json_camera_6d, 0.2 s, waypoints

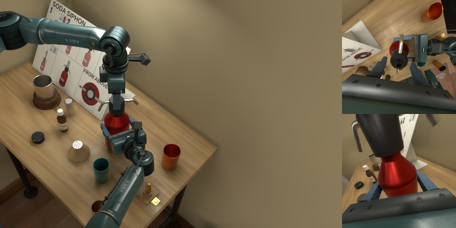R -185 31 1057, -50 -54 67, 87 -30 40, 83. L -167 -52 953, -12 64 76, 14 77 -62, 63. Base. Camera 1792, 13 -64 -76
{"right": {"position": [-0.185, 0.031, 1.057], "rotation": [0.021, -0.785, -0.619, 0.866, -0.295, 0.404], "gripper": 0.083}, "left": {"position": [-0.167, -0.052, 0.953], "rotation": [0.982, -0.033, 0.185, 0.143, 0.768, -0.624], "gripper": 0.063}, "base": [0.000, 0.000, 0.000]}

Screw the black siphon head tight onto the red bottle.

{"right": {"position": [-0.185, 0.031, 1.057], "rotation": [0.020, -0.786, -0.618, 0.866, -0.295, 0.404], "gripper": 0.072}, "left": {"position": [-0.169, -0.042, 0.964], "rotation": [0.815, -0.372, 0.444, 0.566, 0.675, -0.474], "gripper": 0.063}, "base": [0.000, 0.000, 0.000]}
